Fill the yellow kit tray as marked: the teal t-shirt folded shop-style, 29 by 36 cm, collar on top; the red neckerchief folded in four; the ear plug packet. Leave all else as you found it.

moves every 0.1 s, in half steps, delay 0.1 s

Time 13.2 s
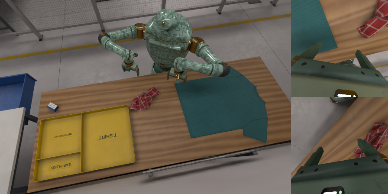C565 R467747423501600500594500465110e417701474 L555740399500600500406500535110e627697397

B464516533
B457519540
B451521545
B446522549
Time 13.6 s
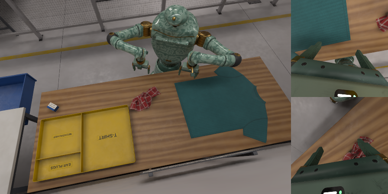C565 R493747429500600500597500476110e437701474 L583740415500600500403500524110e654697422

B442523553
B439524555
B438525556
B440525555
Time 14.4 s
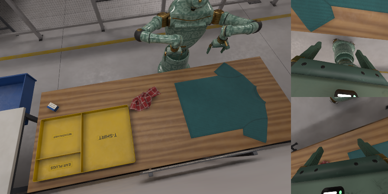C565 R556746459500600500600500508110e489701483 L646740474500600500400500492110e711697503

B464516533
B473512525
B482508517
B491504509
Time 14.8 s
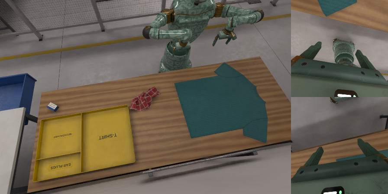C565 R570746469500600500599500516110e501701488 L659740492500600500401500484110e721697526

L497500498
hold
hold
hold
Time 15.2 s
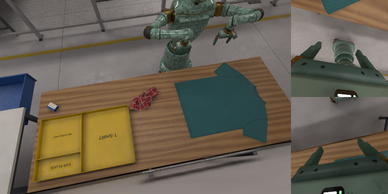C565 R571746469500600500599500516110e501701488 L659740493500600500401500483110e722697527

hold
hold
R500500497500500500495 L501498498498500499495
R499500482497500500500 L513494489494500498500
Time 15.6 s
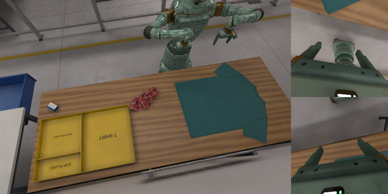C565 R571746469500600500599500516108e502701488 L659740492500600500401500483105e722697527

R496500462496500499488 L527488477487500498491
R495502442494500498500 L540484465481500499500
R495502429491498499491 L551482458477500498491
R495502425490498497500 L553478454474498496500
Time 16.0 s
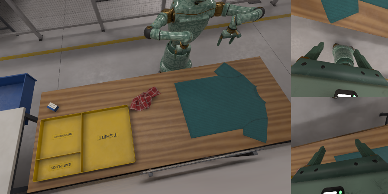C565 R569747457501600496599500517087e503701488 L668737485502599487401500483087e725697532

R494502424490500497492 L553476454475498494492
R493502425488500499500 L551478453476500495500
R494502424488500499491 L551478453474500496491
R495502422490500497500 L553478454474500496500
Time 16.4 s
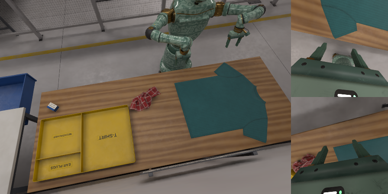C565 R568748440502599489599500517070e506701486 L680732475506595468401500483070e729697539

R494502426491500499496 L551478458475500497496
R495502442493500500500 L539482467481498496500
R497502460493498500500 L527486477487498498500
R497500480 L513492489493500500500
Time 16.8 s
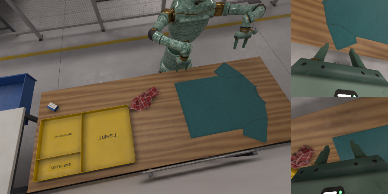C565 R567749427503599484598500518066e511701483 L689728467508589455402500482066e732699543

L504496498
L500498500498500499500
hold
hold
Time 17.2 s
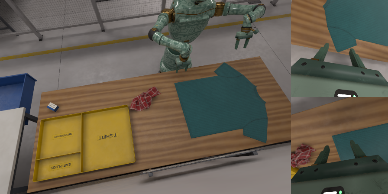C565 R567749426503598483598500518066e511701483 L689728466508588454402500482066e732699543

hold
hold
hold
R500498503 L499498504
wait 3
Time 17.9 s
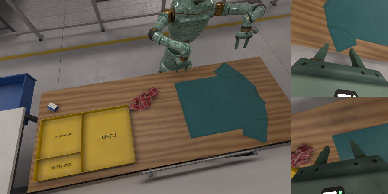C565 R567749427503598483598500518066e511701483 L689728467508588454402500482066e732699544

hold
R502500501501500498500
R505500504501502496500
R511502505502502494500
R519504509504502491500
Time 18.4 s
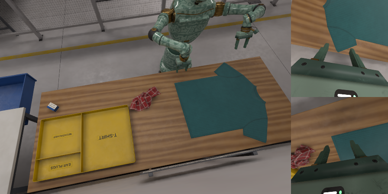C565 R568749427505599484599497517066e511702483 L689728467508588454402500482066e732699544

R527504510506502485500e501506498
R533506512507504480500e497506500
R538506515509506477500e498508499
R546504519512506474500e497510500
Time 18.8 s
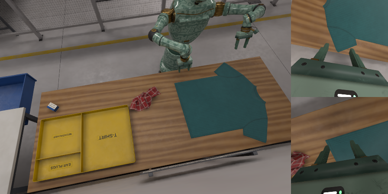C565 R575751430519598489598483513066e511704483 L689728467508588454402500482066e732699543

R552500521514508471500e497512500
R558496522516512467500e497514500
R562492523520516463500e497512500
R567486524523518458500e497512500
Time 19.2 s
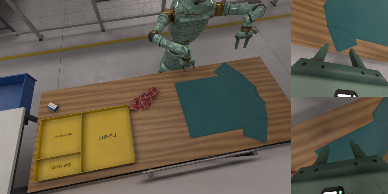C565 R588750434542591498591458501066e511706483 L689728467508588454402500482066e732699544

R568478525527520456500e498514499
R570470523531524454500e494518501
R570460516535528452500e494520501
R566450511542532449500e498520499
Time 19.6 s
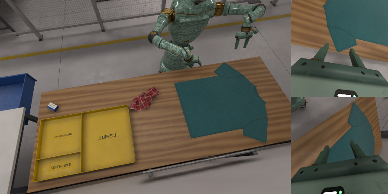C565 R603744439570571507570433473066e510710483 L689728467508588454402500482066e732699544

R560442502548534448500e497522500
R553434492553538447500e497522500
R544432480561542448500e497524500
R532432466565544448500e496524502
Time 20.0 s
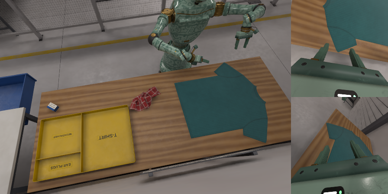C565 R616731437593536504528434430066e510714482 L689728467508588454402500482066e732699544

R518436451571544447500e496524502
R506444438575546448500e496526502
R494454426578548451500e496526502
R485468419580548452500e499524502
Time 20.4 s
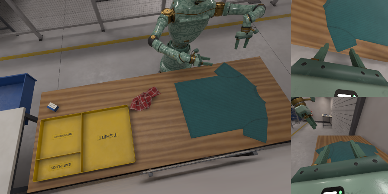C565 R618719424598503480481481404066e510719483 L689728467508588454402500482066e732699544

R479484417577548455500e502520501 L499498502
R474506417577548459500e506520499
R469530423579548466500
R468556435582546473500
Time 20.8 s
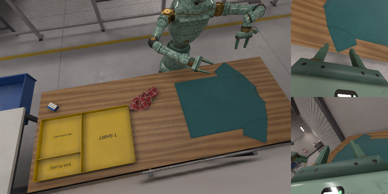C565 R612720406583497445452546425066e511722482 L689728467508588454402500482066e732699543

R468574452584546477500e510520500
R468594466590544479500e511520498
R461606479595546478500
R452608485600554474500
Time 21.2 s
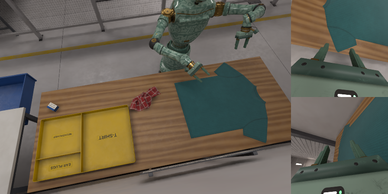C565 R604740398563529428449585490066e513726482 L689728467508588454402500482066e732699543

R445590490598562470500e519490491
R444572496588564470500e520480490
R443556503579566473500e519480491
R447546511572568476500e520482493
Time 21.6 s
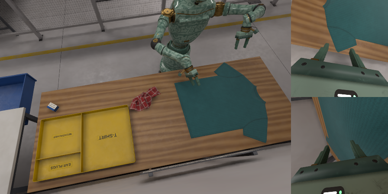C565 R592758396539565435484574565066e517723480 L689728467508588454402500482066e732699543

R451538519565568478500e519482491
R456530527559566484500
R460524531554564487500
R464516533548562488500
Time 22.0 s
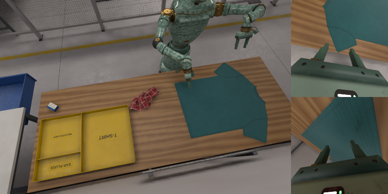C565 R582765402522587455533537587066e520720479 L689728467508588454402500482066e732699543

R466508532543560492500
R468504531539558494500
R469500529534554498500
R471498526530550500500e514494498
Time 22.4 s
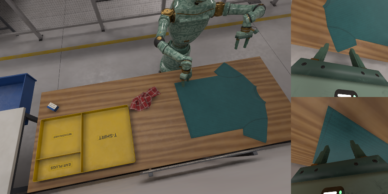C565 R575766409511596475570510571066e523716478 L689728467508588454402500482066e732699543

R475496521526546499500
R477496521522544501500
R479494519518540503500
R481494516516534502500e508496499
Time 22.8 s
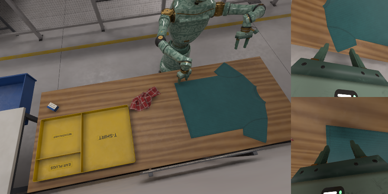C565 R570766413504599489590501544066e525714478 L689728467508588454402500482066e732699543

R483492513513530502500e508500499
R486494512510526503500
R489494509509522501500
R490494507508518503500
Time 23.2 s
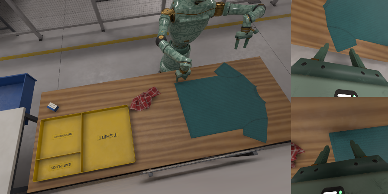C565 R567764415501600497597499525066e526713477 L689728467508588454402500482066e732699543

R492496507506512502500
R496496505504508501500
hold
R499498502
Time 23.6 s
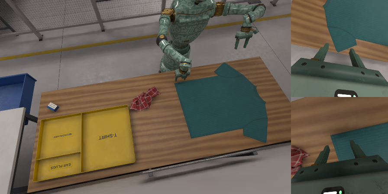C565 R566764416500600500598500518066e527712477 L689728467508588454402500482066e732699543

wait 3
L497500500500500503500
L492502501501498506500
L485504504501498508500
L478508503502496514500e502500501
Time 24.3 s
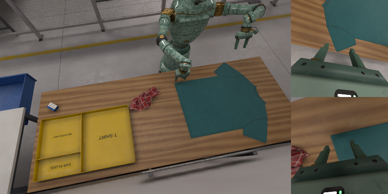C565 R566764416500600500598500518066e527712477 L688728467506589454402497481066e732699543

L471510506502494521500e502502504
L464510508503492527500e502502504
L456512510506490532500e500502500
L447512511508488536500e500500500
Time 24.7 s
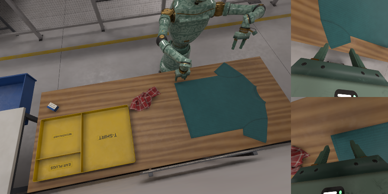C565 R566764416500600500598500518066e527712477 L681731468493590456405481476066e732700544

L441510514511484543500e504504505
L435506517515480548500e505506506
L430502521520478554500e504504505
L425494522524474559500e502504504
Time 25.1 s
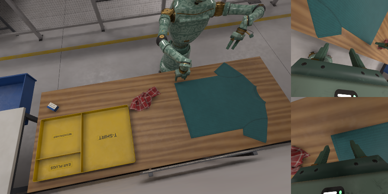C565 R566764416500600500598500518066e527712477 L667733471469587462420454461066e732700544

L422486522530468564500e505510506
L422476522537464569500e504508505
L424466519546460573500e504506505
L431456514553458576500e504508505
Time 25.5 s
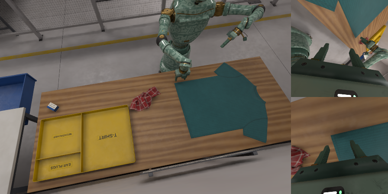C565 R566764416500600500598500518066e527712477 L650730475438572470462438431066e733701545

L439446505561454579500e505512506
L451440496569450582500e506508509
L463438486575450584500e506510509
L478436472582450585500e505512506
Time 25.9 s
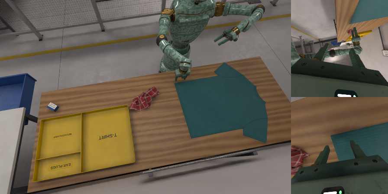C565 R566764416500600500598500518066e527712477 L638718475414540469522475406066e734703546

L496442455588448586500e503512502
L512456439590448588500e501510498
L524476426589450585500e497508490
L532498415585450580500
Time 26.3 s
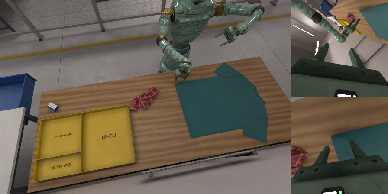C565 R566764416500600500598500518066e527712477 L637707464414508450545558432066e733704545

L540522411585448574500
L546550413585446570500
L551576421584444564500
L554598436585444560500
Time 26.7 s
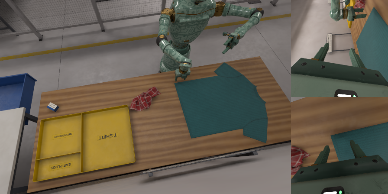C565 R566764416500600500598500518066e527712477 L647715445436507423513599499066e731707539

L552616456586442555500e489516475
L550624475583440549500e487520473
L551624495580440543500
L554610507573438539500
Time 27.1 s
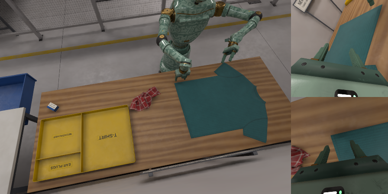C565 R566764416500600500598500518066e527712477 L658740437464540415462576552066e728710534

L557590517568436532500e487504478
L554570524563434529500e490504483
L551552532558436525500e491500486
L544536537552440521500e489494485
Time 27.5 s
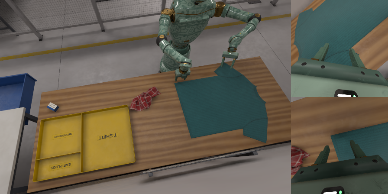C565 R566764416500600500598500518066e527712477 L670759441488573432420533550066e726711530

L537528542549444518500e491494486
L530518544544450515500e493496490
L520510547541456512500e493496490
L513506547537462510500e491496489
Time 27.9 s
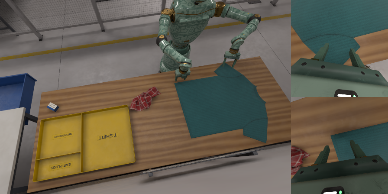C565 R566764416500600500598500518066e527712477 L678765450500591459402508520066e725710528

L509502541534466508500e491496489
L506498539531470505500e491498489
L503494537526476504500e495496494
L502492531522482504500e495498494
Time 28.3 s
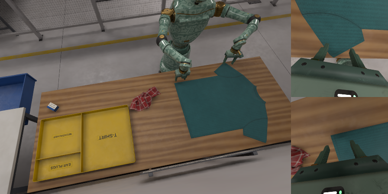C565 R566764416500600500598500518066e527712477 L680766459501599483400501496066e723710526

L503492527520484503500e495500494
L502494521516488502500e496500495
L501494516512492501500e496498495
L499494512509494501500e496498495
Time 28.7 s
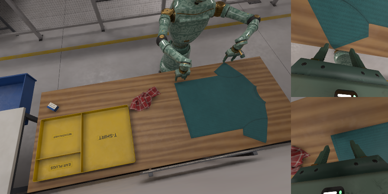C565 R566764416500600500598500518066e527712477 L680764465500600497401500485066e722709525

L500496507504496501500
hold
L500498503
L499498502
hold
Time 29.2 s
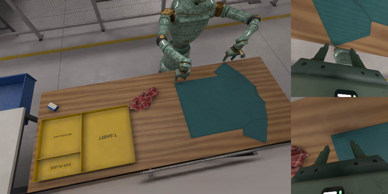C565 R566764416500600500598500518066e527712477 L680764466500600500402500482066e722709525

R499500502500500500496 L499500502500500500496
R499510502 L499510502
R500524500500500500493 L500524500500500500493
R500538500 L500536500
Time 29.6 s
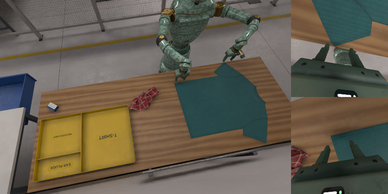C565 R565767416500600501598500518055e527714477 L680766466500600500402500482055e722711525

R500544500500500500493 L500544500500500500493
R500548500 L499548502
R500546500497500500497 L499548502500500500497
R500538500 L502538501
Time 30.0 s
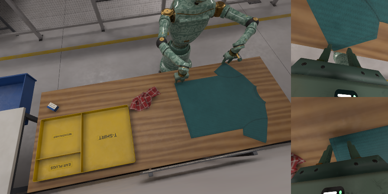C565 R565777416500600500598500518045e527720477 L680777466500600501402500483045e722716524

R500526500 L502526501
R499512502 L499512502
hold
hold
